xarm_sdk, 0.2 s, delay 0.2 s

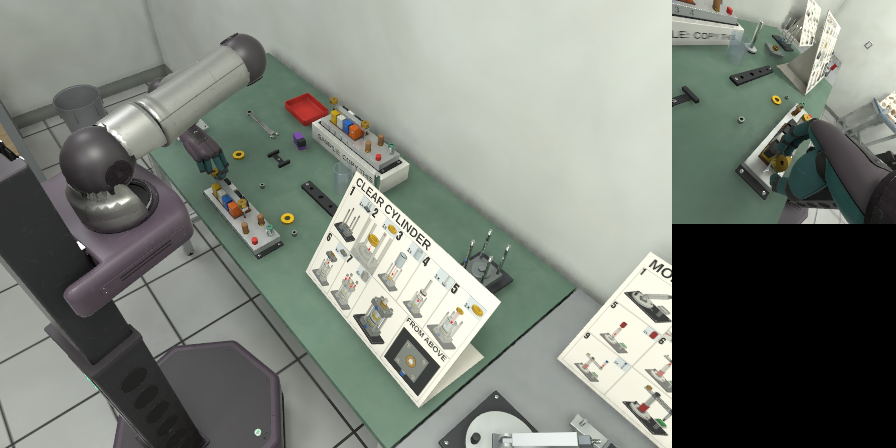R 399 192 91, 0 -2 -100, -1 -100 2, 35, tips 15 22 124, 24 71 126, 7 72 125, -10 40 65, -21 39 59. Base. Camera -174 -697 1009, 51 41 -75, 63 -78 0
arm.set_servo_cartesian([399.4, 192.4, 91.0, 178.7, -0.2, -0.7])
arm.set_gripper_position(307)
arm.move_thumb(14.7, 21.8, 123.9)
arm.move_index(24.0, 71.3, 125.6)
arm.move_middle(6.6, 71.6, 125.3)
arm.move_ring(-9.7, 40.4, 65.2)
arm.move_little(-21.3, 39.0, 59.0)
base.move(0.0, 0.0, 0.0)

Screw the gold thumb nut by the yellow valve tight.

arm.set_servo_cartesian([398.3, 192.4, 92.0, 178.6, -0.1, 64.9])
arm.move_thumb(14.4, 21.4, 124.0)
arm.move_index(24.0, 71.2, 125.4)
arm.move_middle(6.1, 71.6, 125.2)
arm.move_ring(-9.7, 40.4, 65.4)
arm.move_little(-21.2, 38.8, 59.6)
